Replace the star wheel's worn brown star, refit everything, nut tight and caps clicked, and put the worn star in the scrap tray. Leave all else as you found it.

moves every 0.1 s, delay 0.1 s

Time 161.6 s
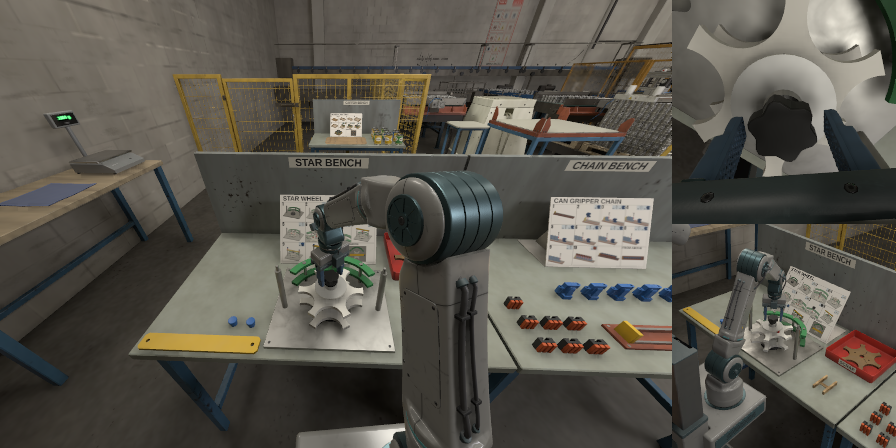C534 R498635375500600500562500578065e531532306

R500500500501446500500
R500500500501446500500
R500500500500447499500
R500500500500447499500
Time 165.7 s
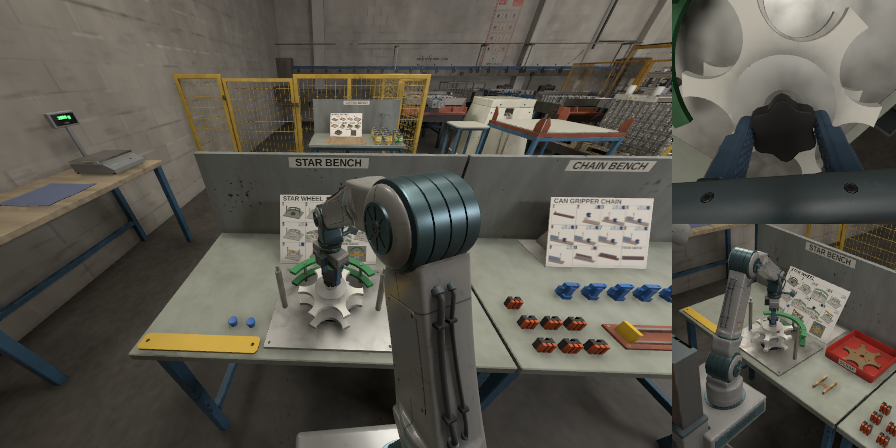C534 R498635375500600500542500409049e522532303

R500500499500553500500e497499498
R500500499500553500500
R500500499500554500500
R500500499500551500500
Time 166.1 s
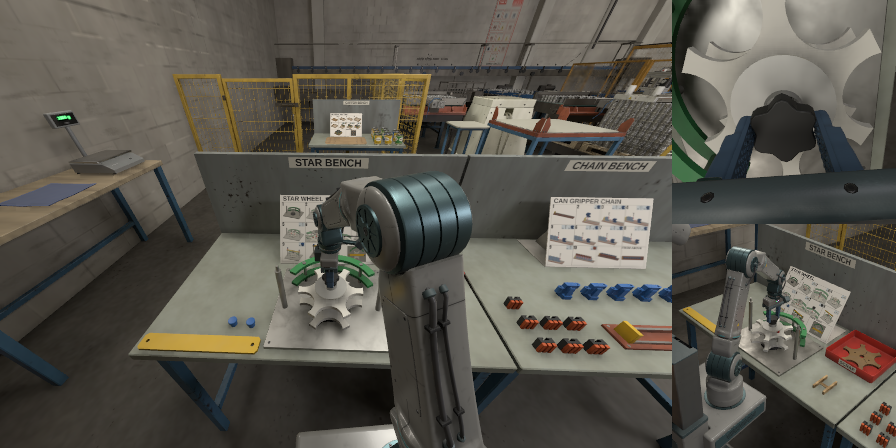C534 R498635375500600500474500403049e520532302

R500500499500537500500
R500500500500521500516
R500500500500504500500
R500500500501489500500
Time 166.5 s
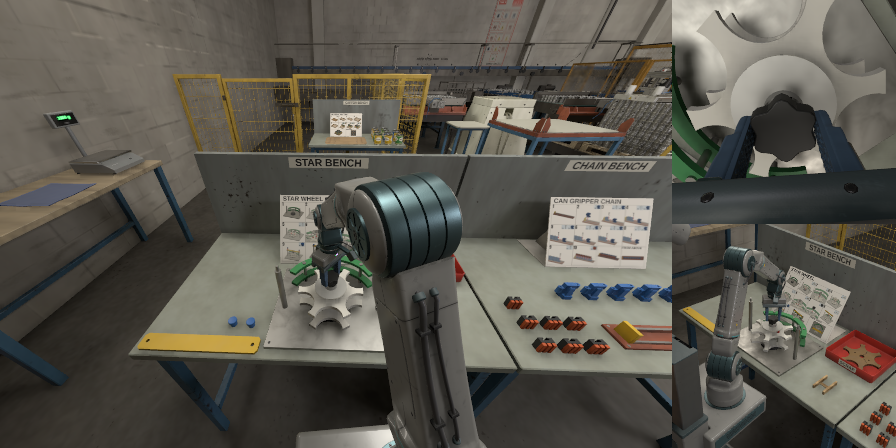C534 R498635375500600499435500424065e518532302

R500499500501470500500
R501499500500455500500
R500500500500448500500
R500500500500446500500
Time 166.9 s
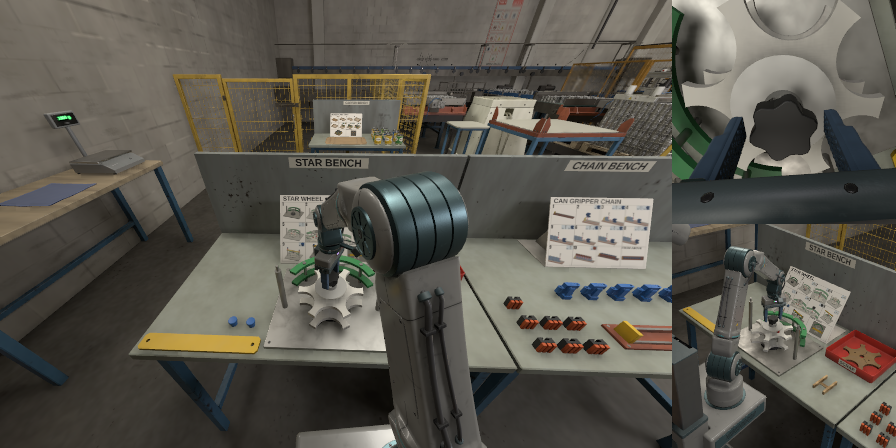C534 R498635375500600500477500403065e521532302

R500500500500446500500
R500500500500447500500
R500500500500447499500
R500499500500446499500
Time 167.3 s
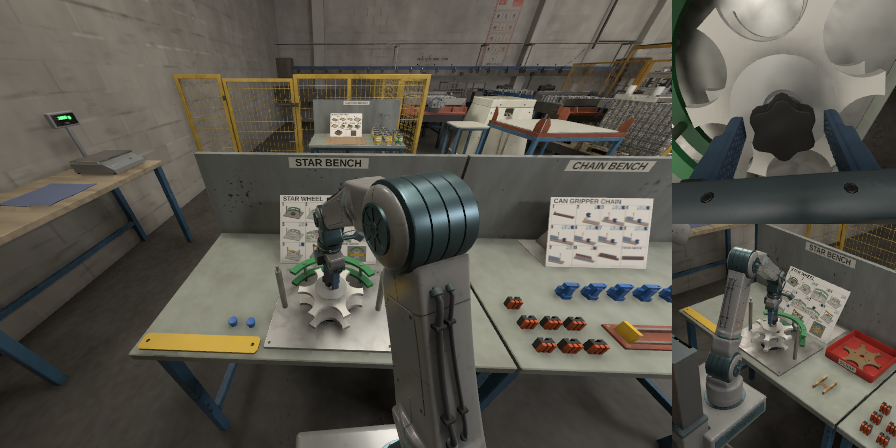C534 R498635375500600500562500422065e524532303

R500500500500446500500
R501500500500447500500
R501500500500447500500
R500500500500447500500
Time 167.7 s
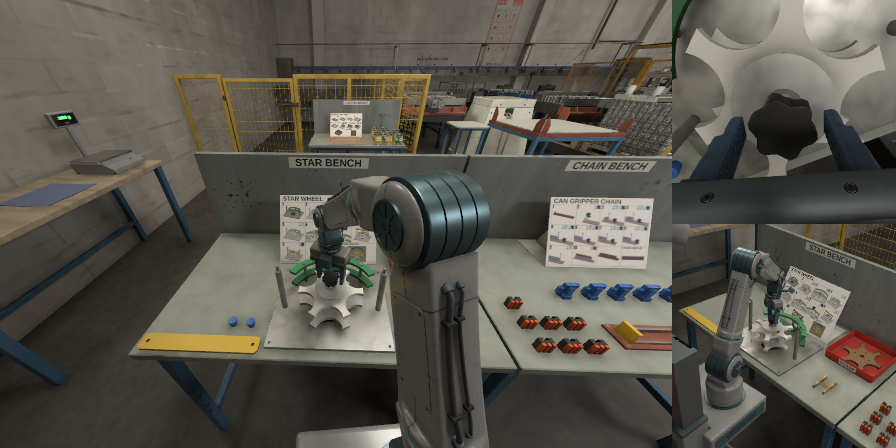C534 R498635375500600501598500480065e527532304

R500500500500446500500
R500500500500446499500
R500500500500447499500
R500500500500447500500
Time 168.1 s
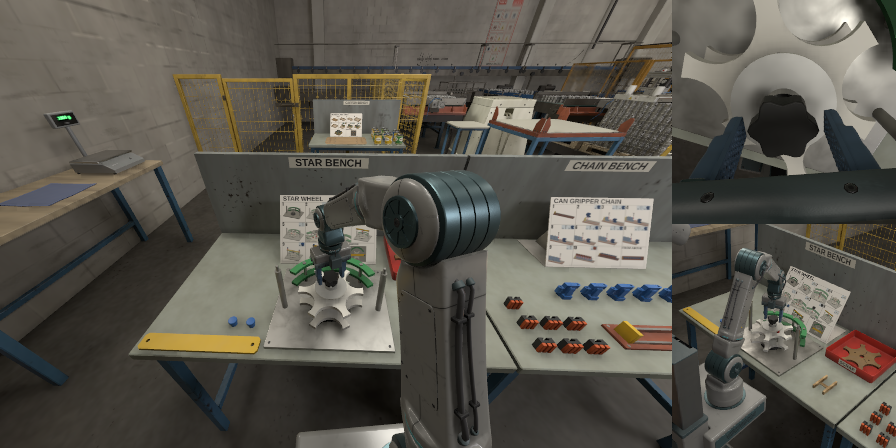C534 R498635375500600500577500564065e530532306

R500499500500447500500
R500499500500446500500
R500500500500446500500
R500500500500447500500
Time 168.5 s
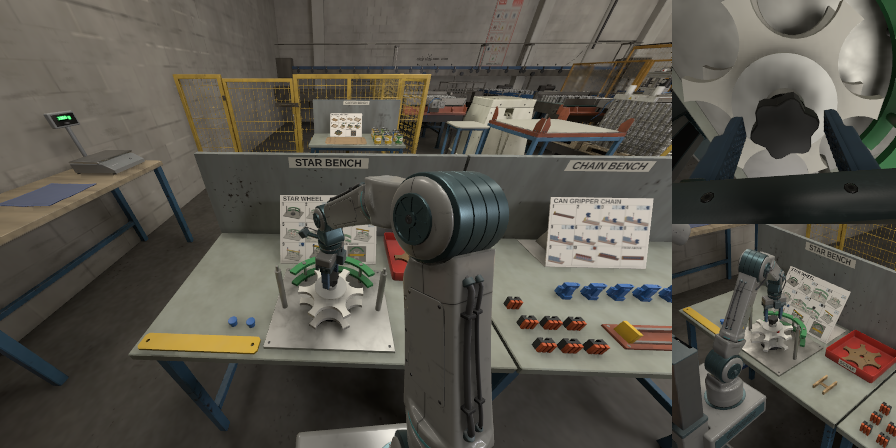C534 R498635375500600500507500600065e534533307

R500500500500447500500
R500500500501446500500
R500500500501446500500
R500500500500447500500e514504506
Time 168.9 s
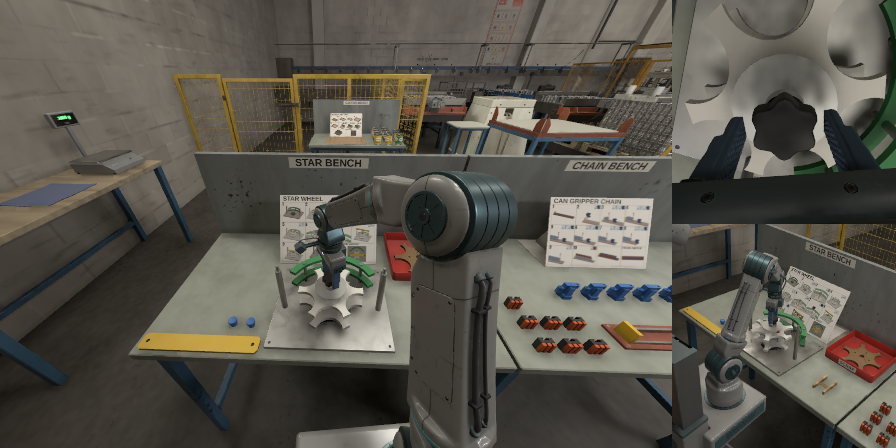C534 R498635375500600500441500581065e538534309

R500500500500447499500
R501500500500450500500
R500499500500469500500
R500500500500489500500
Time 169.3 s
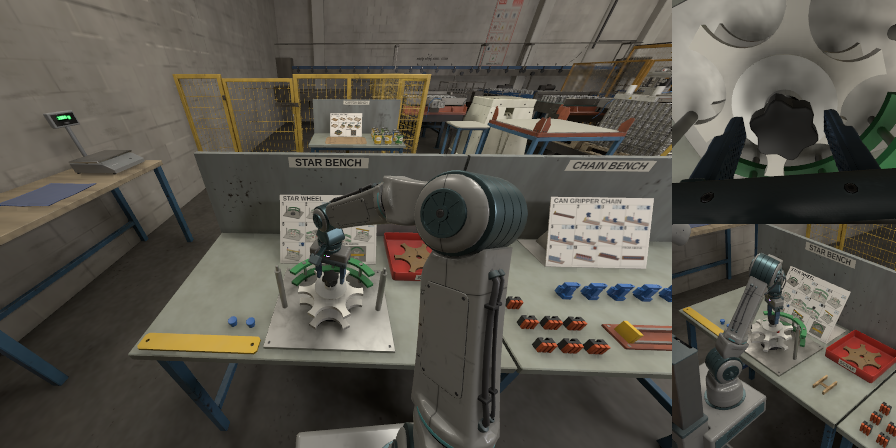C534 R498635375500600500402500518065e543535311

hold
hold
R500500500500502500500
R500500500500503500472
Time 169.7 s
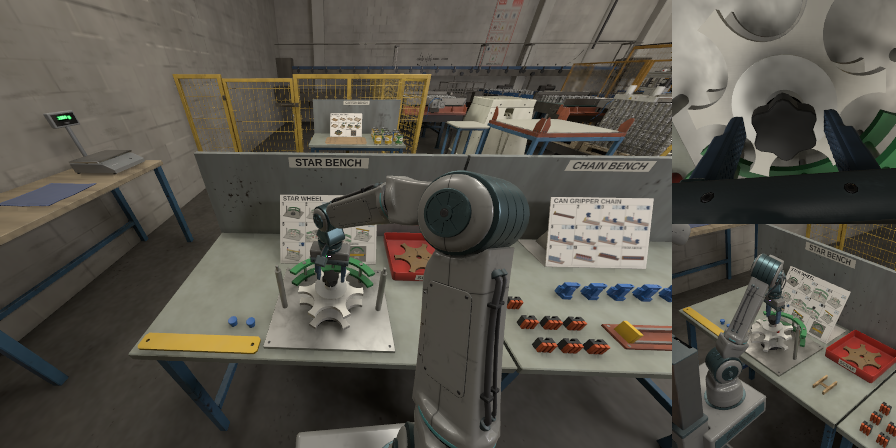C534 R498635375500600500402500518065e543535311

R500500500500503500500
hold
hold
R501500500500503500500
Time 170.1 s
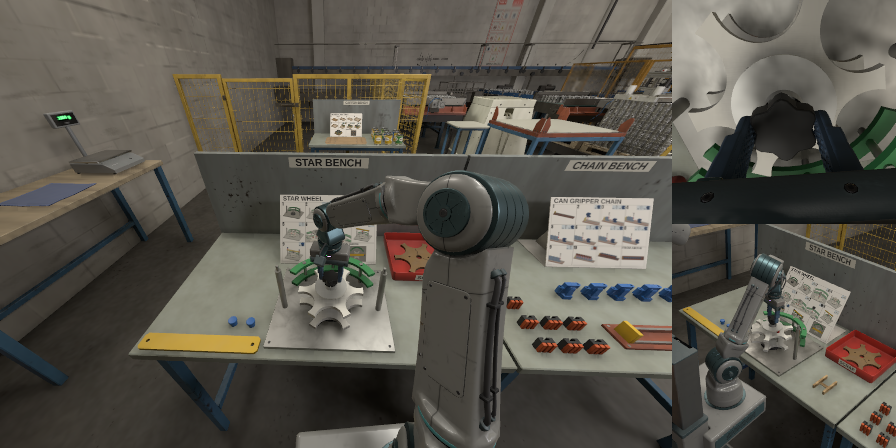C534 R498635375500600500402500520049e542535311

R501500500500521500500
R501500500500541500500
R500500500500551500500
R500500500500552500500
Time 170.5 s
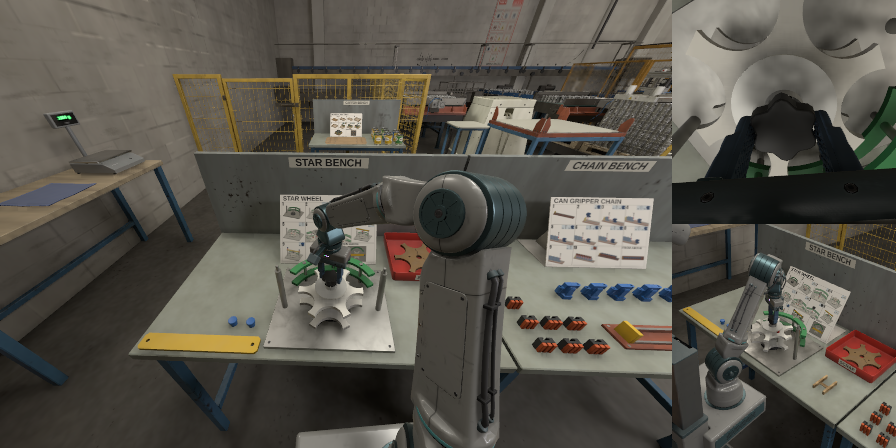C534 R498635375500600500424500565049e539534310

R501500500500552500500
R501500500500552501500
R501500500500552501500
R501500500500551501500
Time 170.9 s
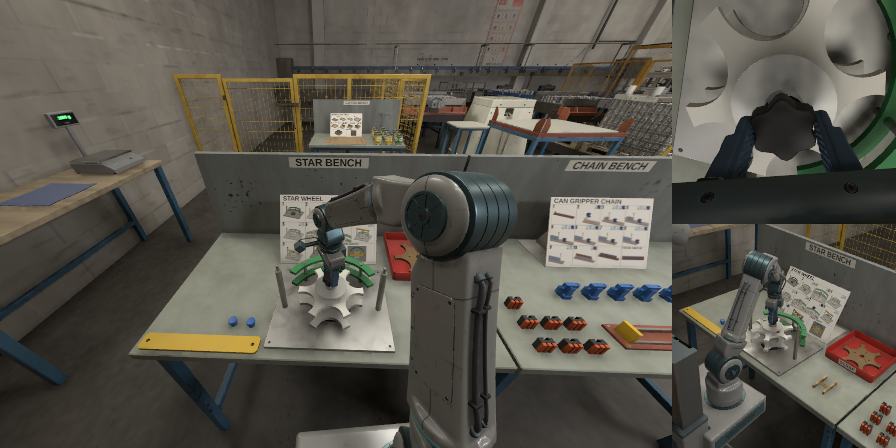C534 R498635375500600500490500600049e535533308

R501500499500552501500
R501500499500552501500
R501500499500552501500
R501500499500552501500
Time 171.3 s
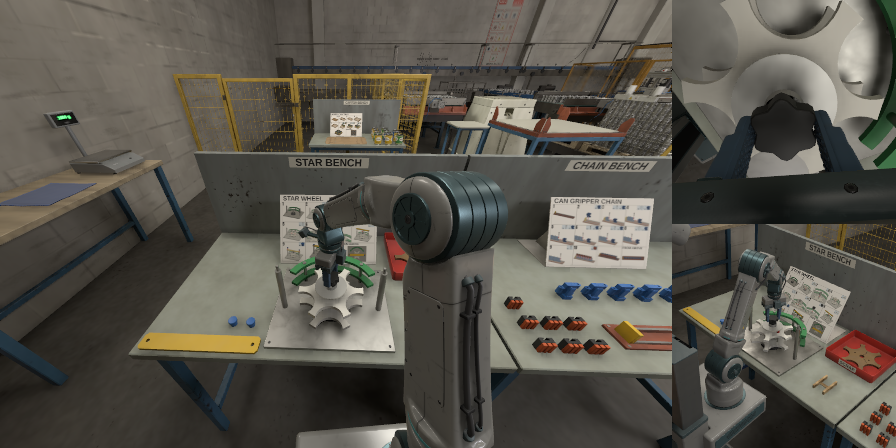C534 R498635375500600500562500578049e531532306

R501500499500552501500
R501500499500552501500
R501500499501552501500
R501500499501552501500
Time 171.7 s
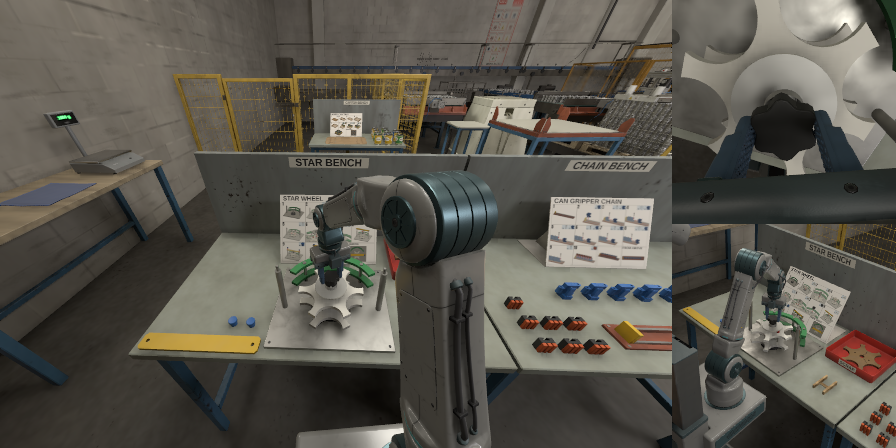C534 R498635375500600500598500522049e527532305

R501500499500551501500
R501500499500551500500
R501500499500552500500
R501499499500552500500
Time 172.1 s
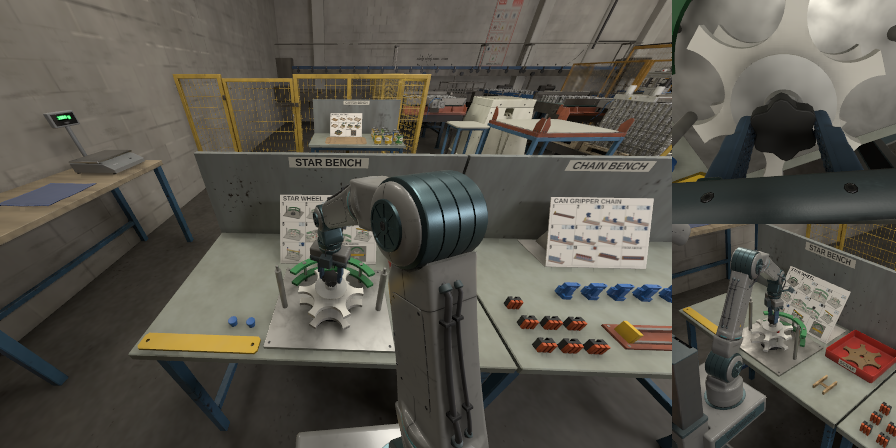C534 R498635375500600500580499440049e524532304

R500499499500552500500
R500499499501550500500
R500499499501540500500
R501499499501529500500
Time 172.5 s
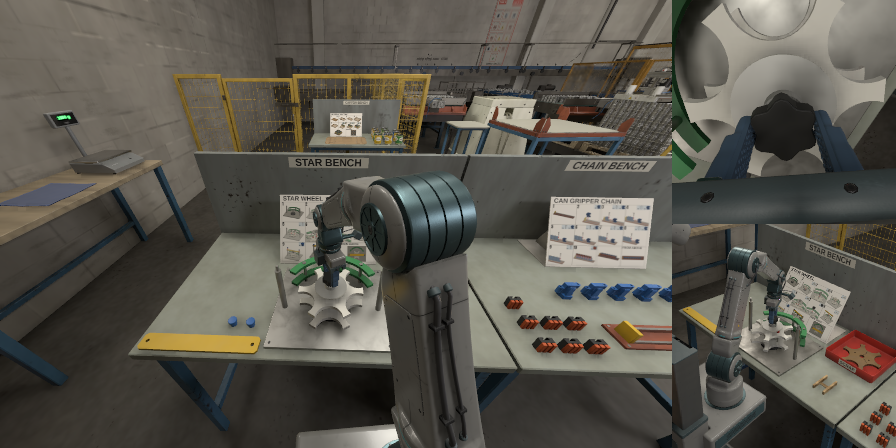C534 R498635375500600500522499403049e521532302

R501499499501524500500
R501499499501524500500
R500499499501524500500
R500499499501524500500
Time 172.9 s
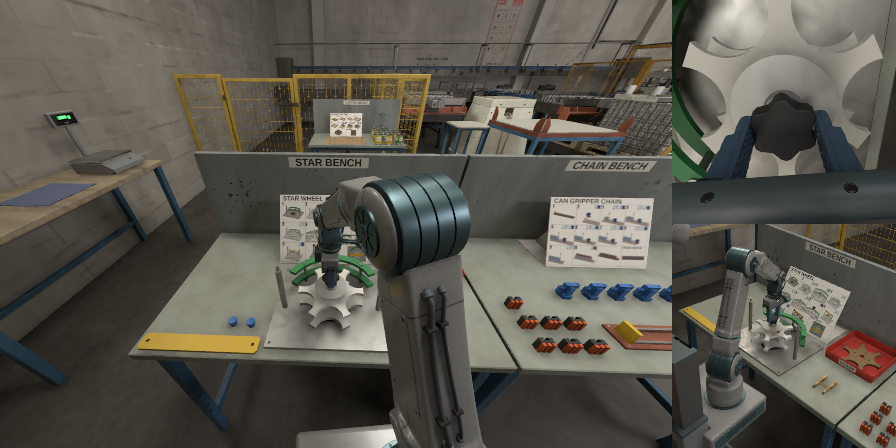C534 R498635375500600499487500401049e520532302

R500499499501524500500
R500499499501523500500
R500499499501518500500
R500499499501513500500
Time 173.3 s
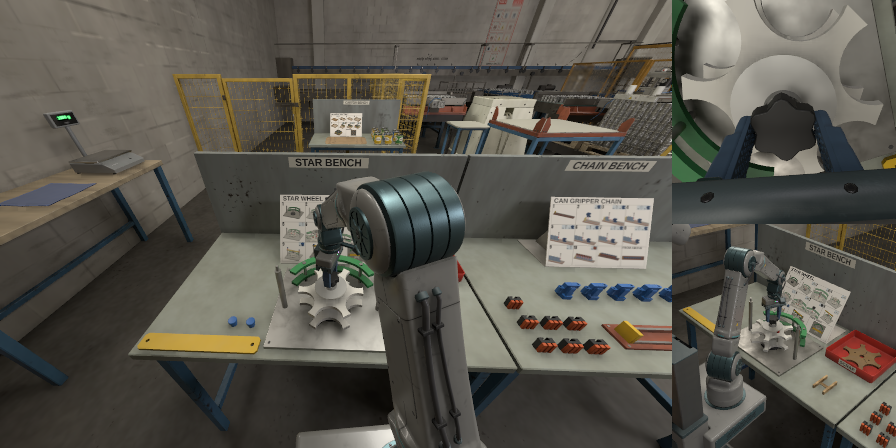C534 R498635375500600500459500409049e518532302

R500499499500511500500
R500499499500511500500
R500500499500497500500
hold
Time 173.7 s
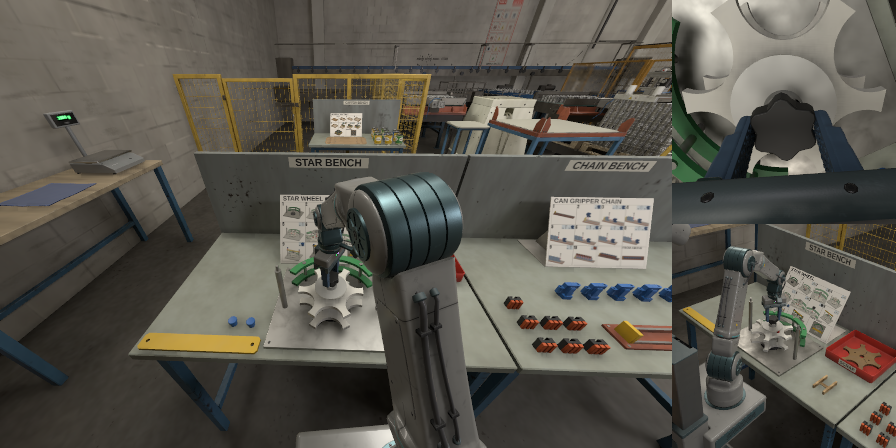C534 R498635375500600500452500412049e518532302

hold
hold
hold
R500500499500497500516
hold
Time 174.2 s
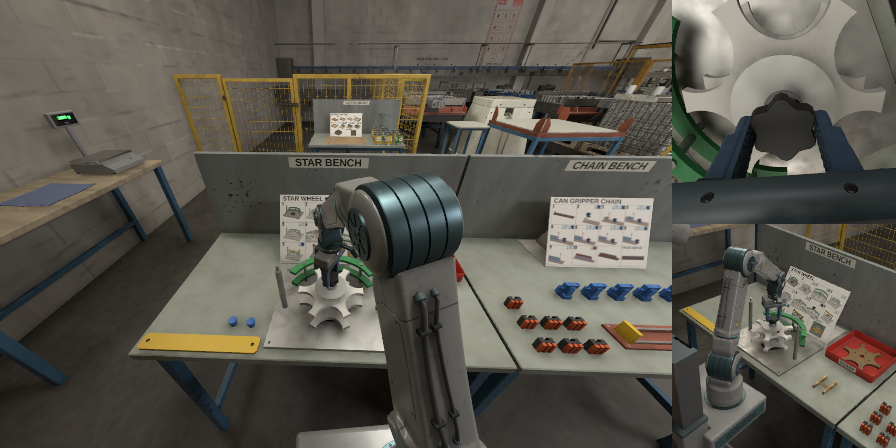C534 R498635375500600500454500411054e518532302

hold
hold
hold
hold
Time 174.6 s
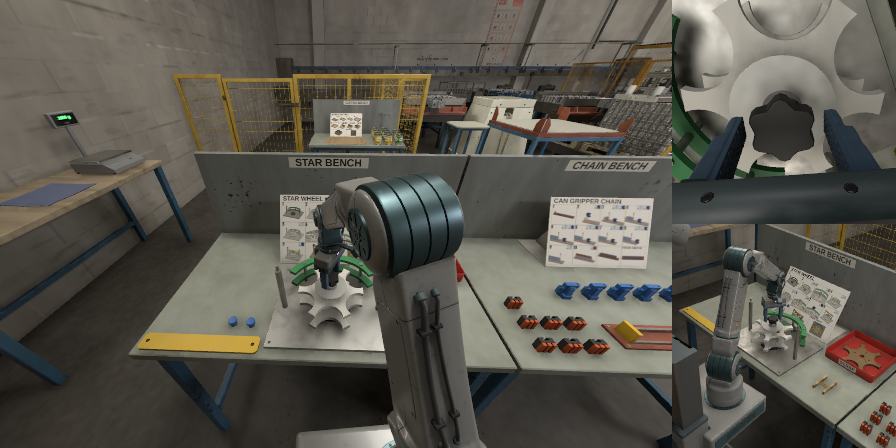C534 R498635375500600500456500410065e518532302

R500489500
R499479500500499500500
R491473497500497500500
R479474492500496500503
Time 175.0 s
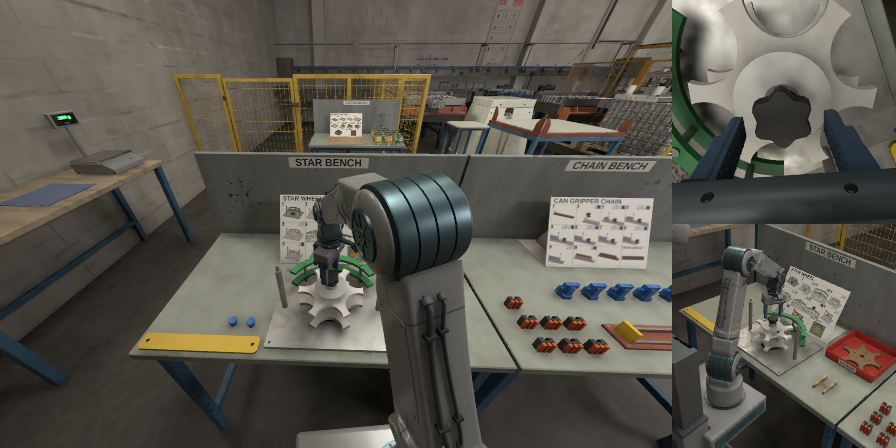C534 R495626374500600500458500409065e519531299

R464481487500494500500
R453489483500493500500
R448497481500493500500
R447501480500493500500
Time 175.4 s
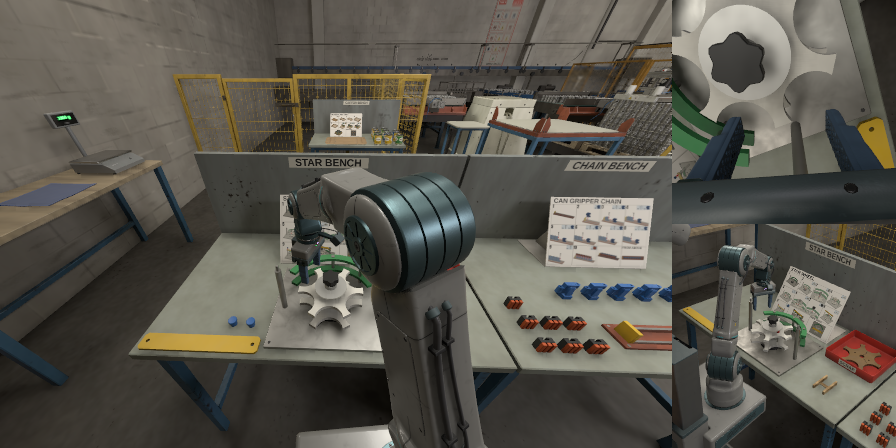C534 R478622368500600500466500406068e516530296

R447504480500493500500
R447506480500493500500
R447507481500493500500
R448508481500493501500
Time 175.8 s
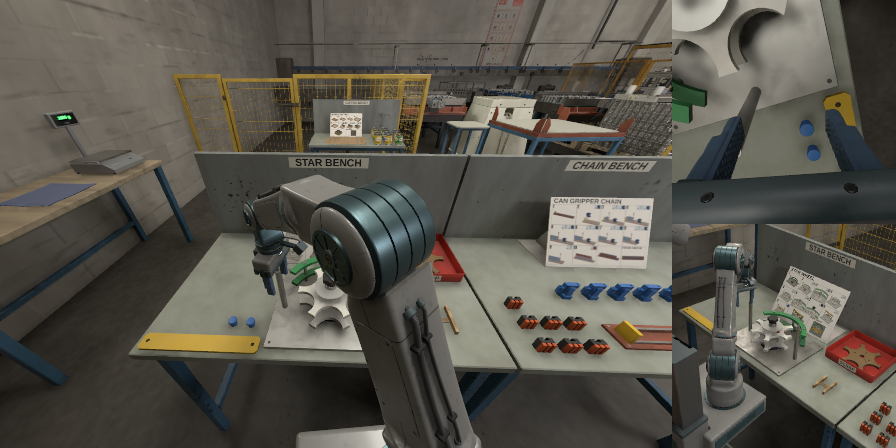C534 R455624360501600500476500403068e507533297

R449510481500493501500
R449511481500493500500
R449513481500493500500
R450515481500493501500
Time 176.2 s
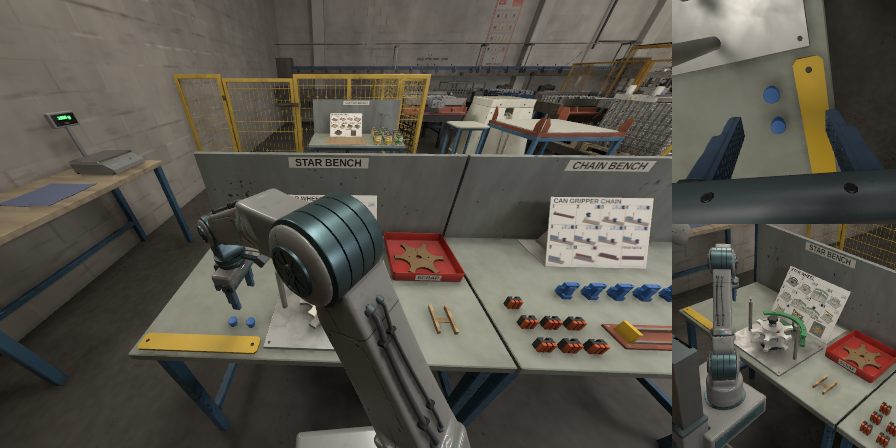C534 R430630351501600500488500401068e495539299

R452520482500493501500
R456525484500493500500
R470525489500494500500
R485521494500496501500
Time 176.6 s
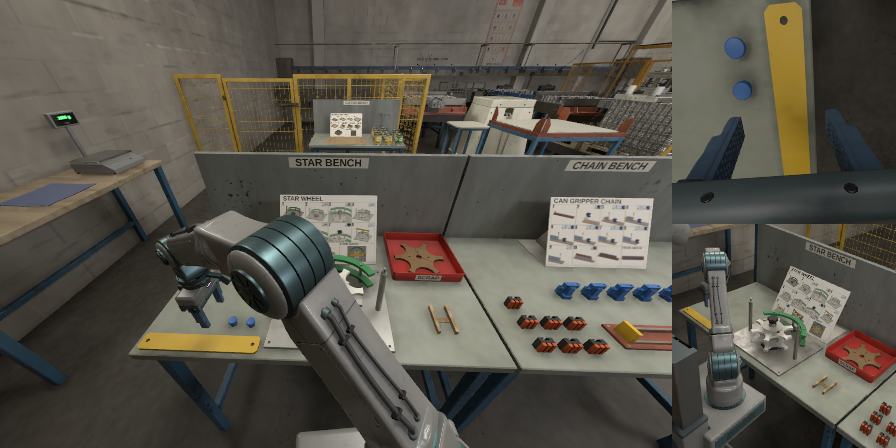C534 R415640345501600500497500400068e484547301

R496512498
hold
hold
hold
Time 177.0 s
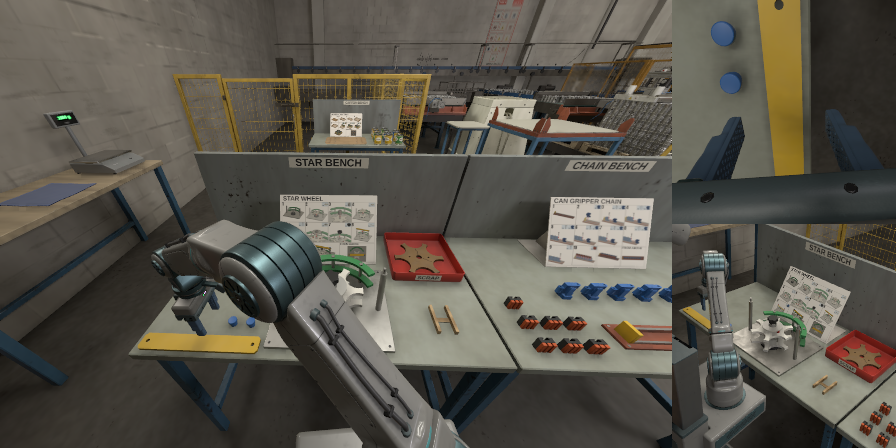C534 R414642345500600500498500400068e482549301

hold
hold
R494506500
R488514501
R478526501
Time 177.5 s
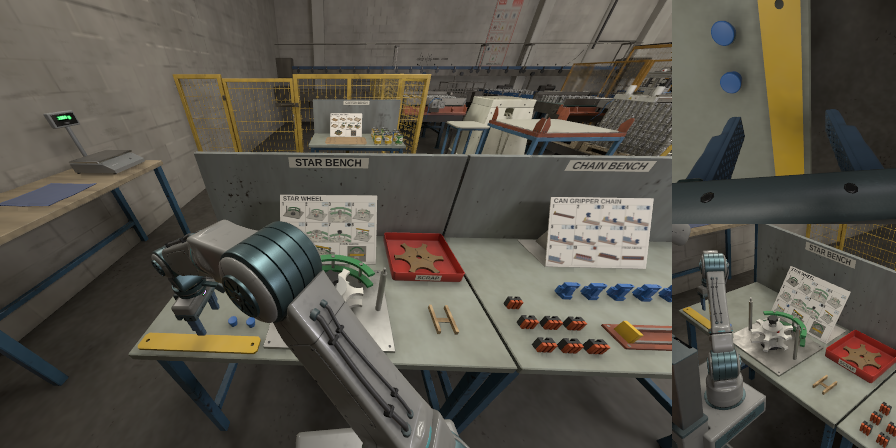C534 R412644345500600500498500400068e479551302

R472535501500501500500
R470541501500502500500
R472542502
R480540501500501501500
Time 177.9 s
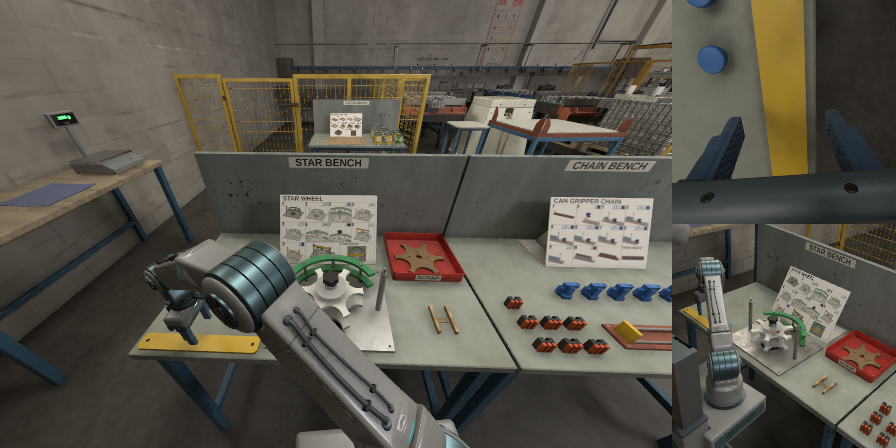C534 R401659345501600500496500400068e468565305

R489535500
R496524500
R500515500
hold
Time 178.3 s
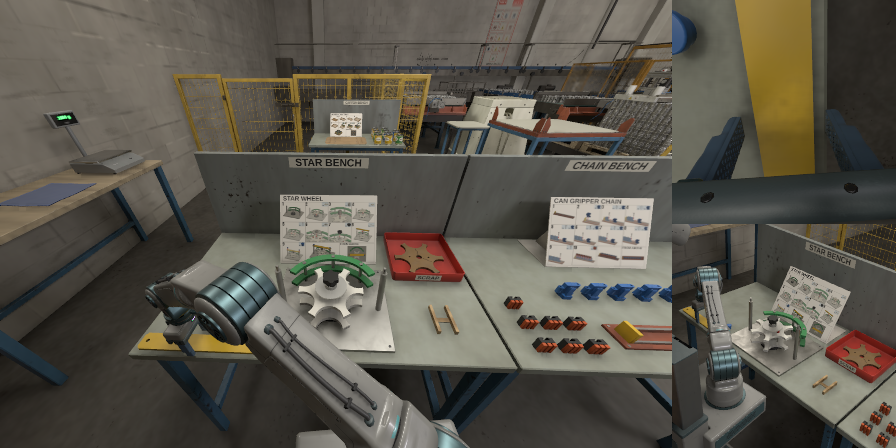C534 R396672345500600500496500400068e464572307

R501502500
hold
R500500500500500500470
hold
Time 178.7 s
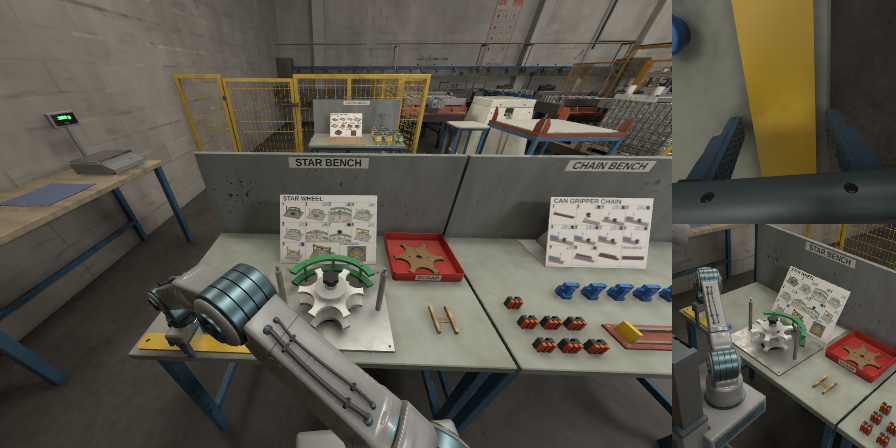C534 R396673345500600500496500400049e464573307

hold
hold
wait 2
R500490500
R500479500
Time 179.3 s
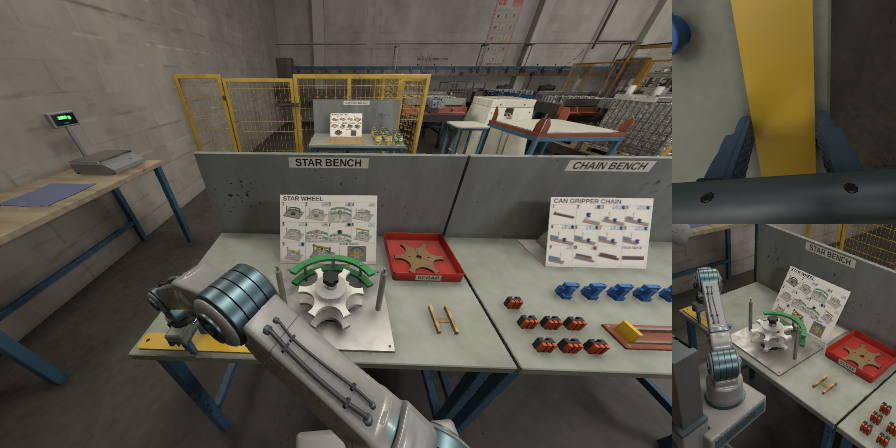C534 R396671345500600500496500400049e464572307

R501465500
R503457501e512481498
R509452503
R517451505
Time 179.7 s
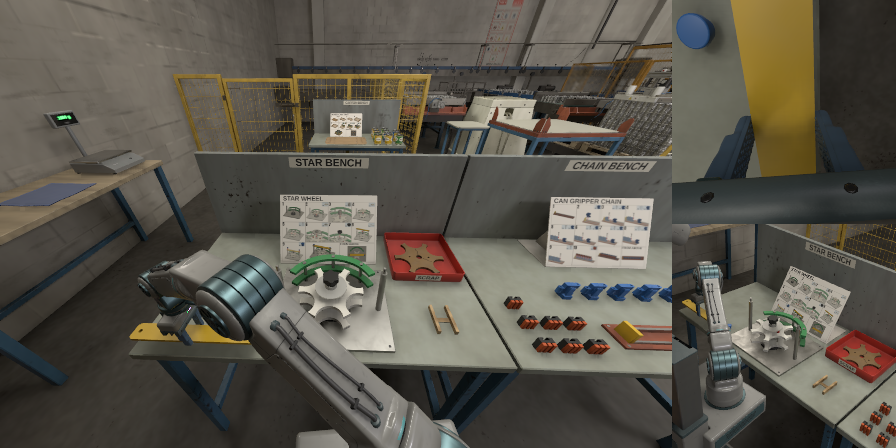C534 R399653346500600500496500400049e469564305

R527454508
R534459510
R540465512
R543469512
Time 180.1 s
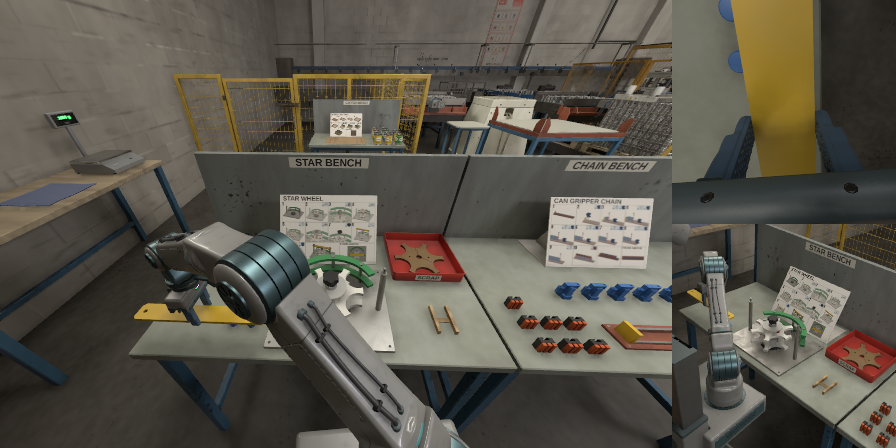C534 R412638350500600500496500400049e481551303

R545472513
R546475514
R548478515500500499500
R549480515
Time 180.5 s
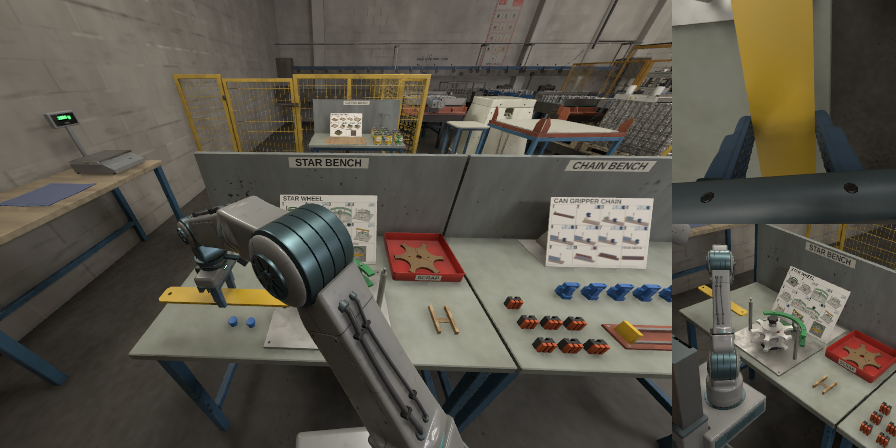C534 R431627356500600500496500400049e495540301

R549482515
R549483515
R550484515
R551485515
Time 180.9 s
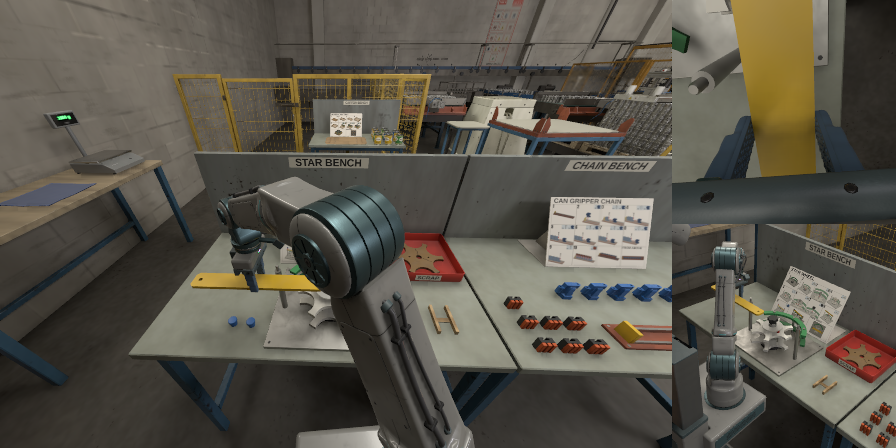C534 R455619363500600500496500400049e507534298

R551486515
R550487515
R551488515
R551490515
